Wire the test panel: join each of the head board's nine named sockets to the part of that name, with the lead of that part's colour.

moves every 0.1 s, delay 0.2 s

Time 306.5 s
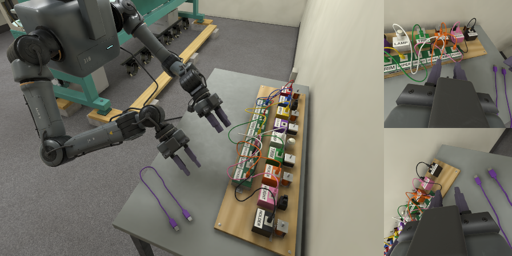C544 R500646353560556443421531447033e382646373 L530644395558555439427500431033e476641512

R493499495487491512500 L492503477
R497500498494496506500 L494503483
L496502490
L498501495
hold
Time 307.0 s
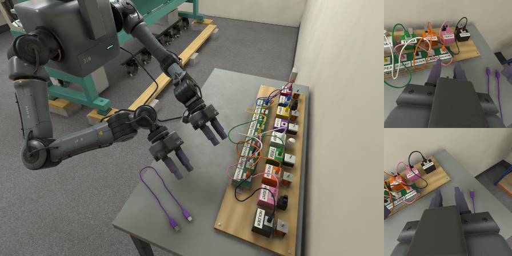C544 R496646350558554439427500431033e379641367 L526646384558554439427500431033e475637503

hold
B500499499
B501491494
B504476486
R498499496 B506462477
B506452471
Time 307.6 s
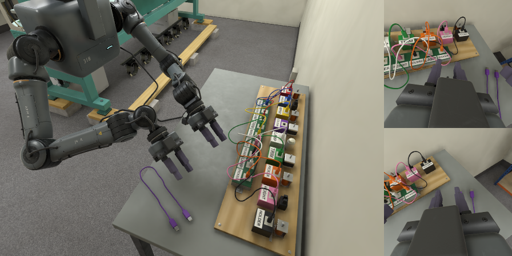C544 R494646347557554438426500432033e375641363 L524646380557555438426500432033e474637496

B506450470
B506455473
B505466479
L502500503500500499500 B503481489
hold
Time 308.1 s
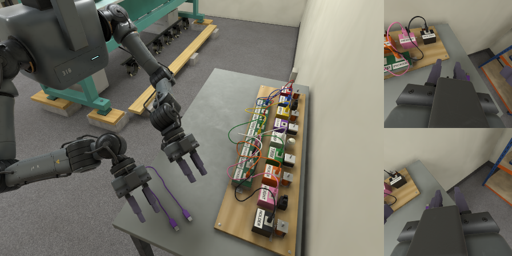C544 R468646311550554432420500440033e353641341 L502646340550554433420500440033e465637464

hold
hold
hold
hold
hold
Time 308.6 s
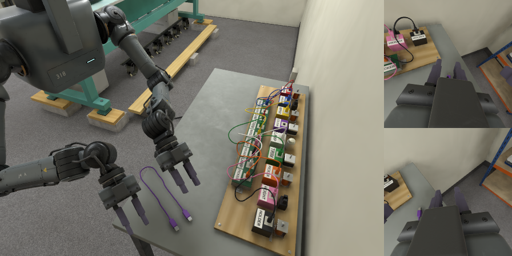C544 R466646309550554432419500441033e352641340 L500646338550554432419500441033e465637462

hold
R500506504502500501497 L498507501502500501497
R499512508504500503500 L494514501504500503500
R498522514508500506500 L489525501508500506500
R499529518510500507500 L487533501510500507500
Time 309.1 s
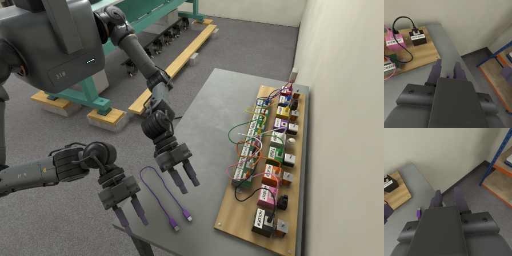C544 R466648309549556433419500441033e353644343 L499648337549556433419500441033e464637462

R501530514509500507500 L491533499509500506500
R503524506507500505500 L497528495507500505500
R505515499 L501518492504500503500
R505508495501501501500 L503508493
R503503495 L503503496
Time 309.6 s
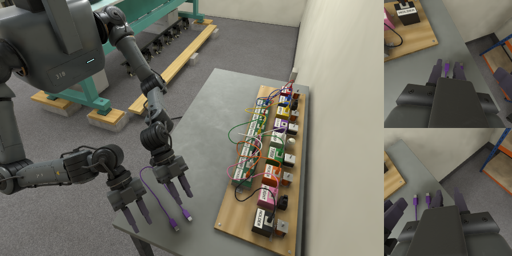C544 R467662315542570443419501441030e359653354 L495664336542570443419500441030e458637455

L502501498
R500500500
L499500500
hold
hold
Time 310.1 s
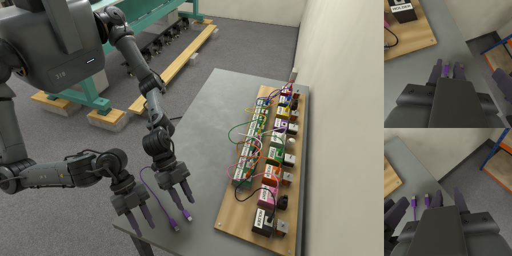C544 R468663314541571443419500442030e360652354 L496665334542571443419500441030e458636454

hold
hold
R501500501
hold
hold
hold
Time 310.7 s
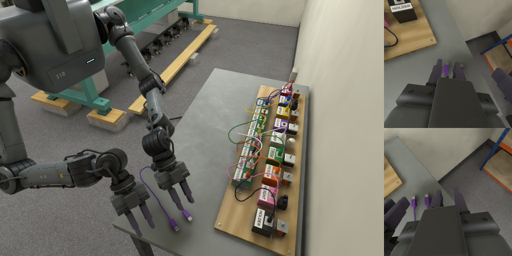C544 R468663314541571443419500442030e360652354 L496665334542571443419500441030e458636454

L500506500
L500513499
L500521499
L500525499
L500524499
L500519500
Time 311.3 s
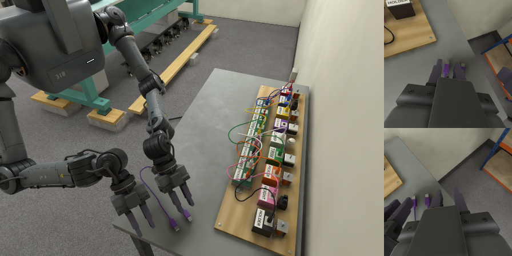C544 R468663314541571443419500442030e360652354 L496672334542571443419500441030e457637454

L500513500
L500508500
hold
hold
L499502500500500500470
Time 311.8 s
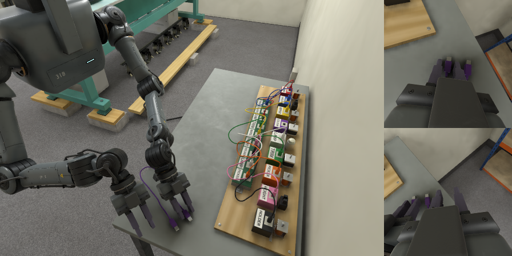C544 R468663314541571443419500442030e360652354 L496680334542570443419500441030e456637454

hold
hold
hold
hold
hold
L502501501
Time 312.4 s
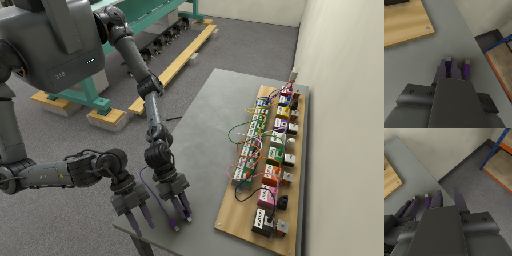C544 R468663314541571443419500442030e360652354 L496680334542570442419500441015e456638454

R501500501 L502497502
R503500504 L505492504
R509500511 L512486508
R516499518500499500500 L521485515
R524499525 L531489522e515502516
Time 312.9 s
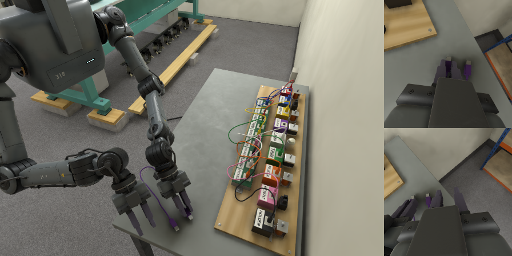C544 R470663316541571443419500442030e362652353 L498677336542570443419500441015e457638456

R528499529 L535494525e516501517
R526502523 L529496520
R521504512 L517498513
R514506501 L507499506
R508506495
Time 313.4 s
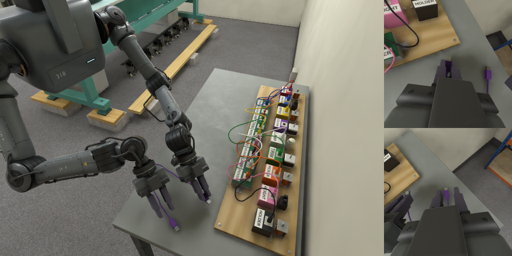C544 R483663328542571443419500441030e373647353 L513673347542570443419500441015e464639464

R504505495
R502502498
hold
hold
hold
R500506499
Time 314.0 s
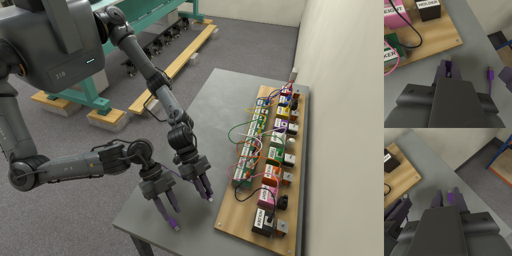C544 R486665327542571443419500441030e375646352 L514673347542570443419500441015e464639464

R500513499
R500521499500501500500
R501525499
R501524499
R500519500
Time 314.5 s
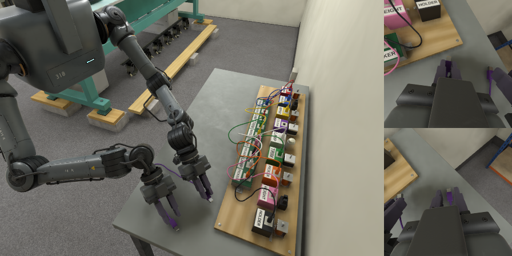C544 R486674326541571443419500442030e374646351 L514673347542570443419500441015e464639464

R500513500
R500508500500500500470
hold
hold
hold
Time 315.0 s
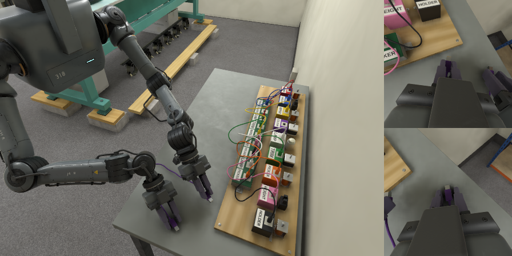C544 R486680326541571443419500442029e373645351 L514673347542570443419500441015e464639464

hold
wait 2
R500497501 L500499500
R500491501 L500496500
R501480500500501498500 L501491502499498501500
R501469499500502496500 L501486504497495502500
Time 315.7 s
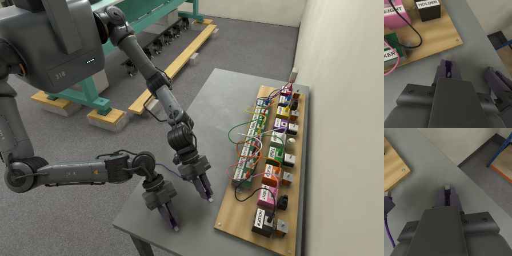C544 R486679326541571443419500442015e373646351 L514673347542570443419500441015e464639464

R500459497502503491500 L503478510494490503500
R499452497504504485500 L505469516489484505500
R498450496506507479500 L506462522484478507500
R498450496510509474500e489504499 L507457525480473509500
R499453496514511471500e492509507 L507459526478472511500
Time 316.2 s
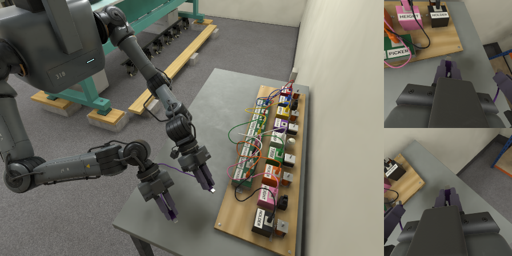C544 R486658325550565443417518447015e370647351 L515660352549566443433486427015e463644469

R500457496518512470500e497515518 L506463525476472511500
R500463498520512471500 L505467524475472512500
R500469498520511475500 L504470523473473513500
R499479497515508482500 L503472520474476512500
R499487498509504488500 L503476518477479510500
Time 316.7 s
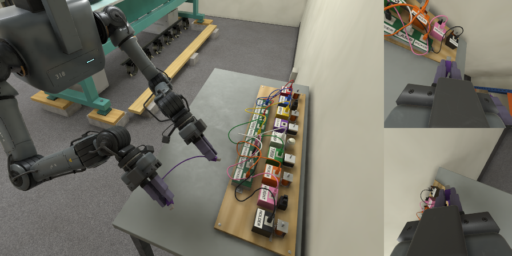C544 R485634323570550448434572480015e370655362 L518639367566553446484440421015e464647477

R499494499505502494500 L502483513483485507500e514491507
R500498500 L502490508489491504500
L502495503495496502500
L500498500
hold
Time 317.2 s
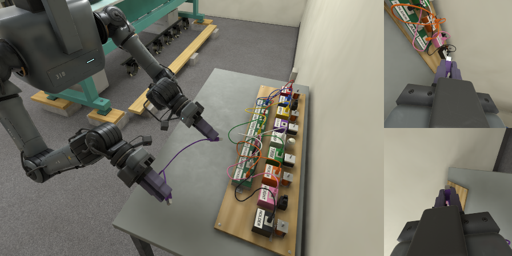C544 R485629323574545450445583494015e372657367 L519629374574545450515417446015e469643480

hold
hold
hold
hold
L500500500
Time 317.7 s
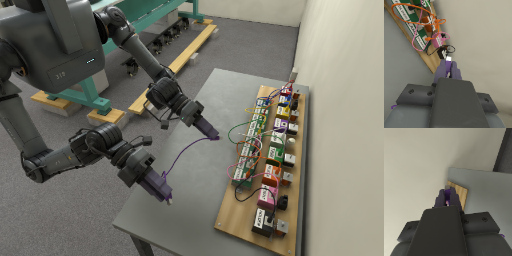C544 R485629322574545450445583494015e372657367 L519629374574546450515417446015e469643480

hold
hold
hold
hold
hold
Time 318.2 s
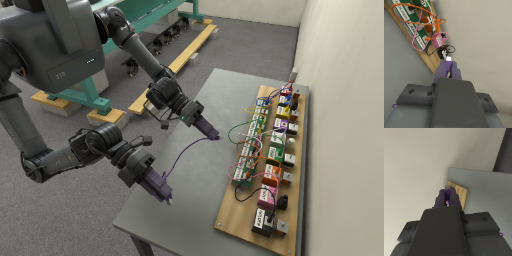C544 R485629322574545450445583494015e372657367 L519629374574546450515417446015e469643480

hold
hold
hold
B500504505
B498513519
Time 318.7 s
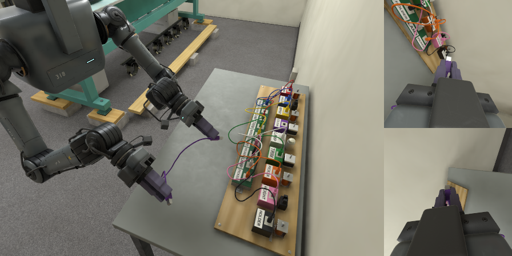C544 R485629322574545450445583494015e372657367 L519629374574546450515417446015e469643480

B496525537
B495534550
B495537554
B495533548
B496524535
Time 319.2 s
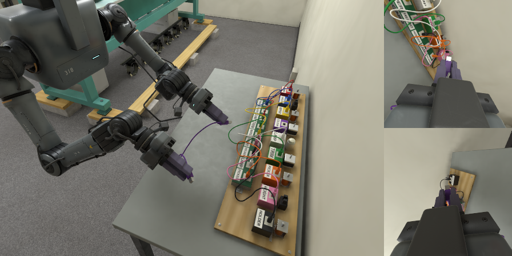C544 R506629349580545460446583487015e391657381 L534629404579546460521417448015e471643507

B498511518
B500507512
B502515522
B502527539
B502536551
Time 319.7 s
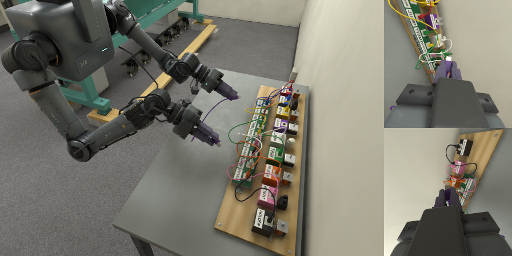C544 R521629372583545468447583481015e404657392 L543629430583546468527417451015e471643525

L502501506500500500500 B502538553
L498501499 B502532545
B501520529
B501508513
B503509514
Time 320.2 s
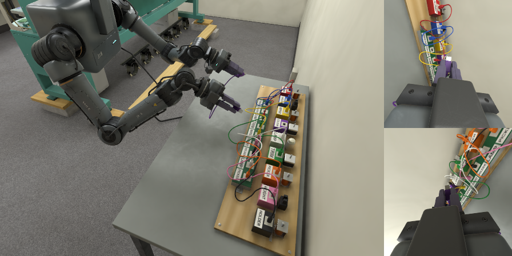C544 R545629417588545484452583473015e425657413 L557629478587546483535417456015e468644556

B506520529
B509531545
B510536552
B509535549
B507526537
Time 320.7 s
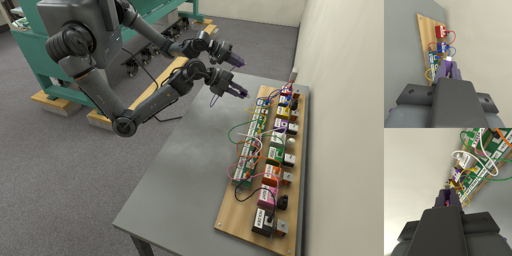C544 R558629446589545494455583467015e441657431 L563629508589545494540417461015e466643578

B504513519
hold
hold
hold
hold
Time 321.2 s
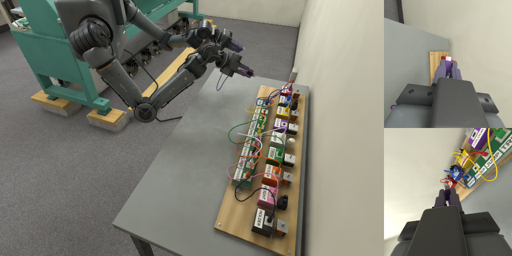C544 R566629470589545502458583463015e448657442 L565629533589546502543417465015e463643590

hold
hold
hold
hold
hold
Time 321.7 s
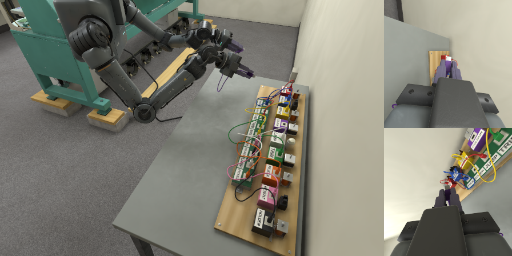C544 R566629470589545502458583463015e448657442 L565629532589546502543417465015e463643590

hold
hold
hold
R503501497504503501500 L502501498499500500500
R506503494509507502500 L504501495498501500500
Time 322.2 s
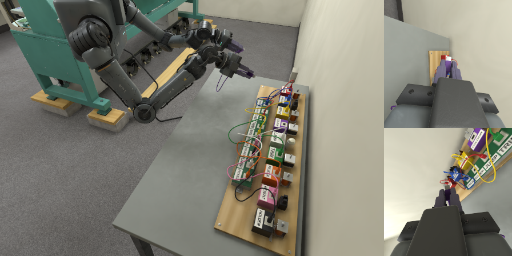C544 R566629470589545502458583463015e448657442 L565629532589546502543417465015e463643590

R511505489516513502500 L507502490496502501500
R516508484523518503500 L509503486494502502500
R519509480528522504500 L511505484493503502500
R520510479530525503500 L513504483493503501500
R521511478530527502500 L513505482492503502500
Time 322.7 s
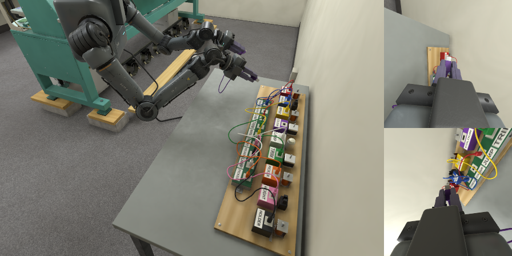C544 R572632464586550496450586500015e453655448 L568630527588547496544416470015e461647579

R521510478530528502500 L512505482492503503500
R521510478530528501500e521483513 L512505482493503503500
R521510478529529500500e521482513 L513504483493503503500
R521510478529529499500e522479516 L512504482493503503500
R521510479529530498500 L512505482493502503500
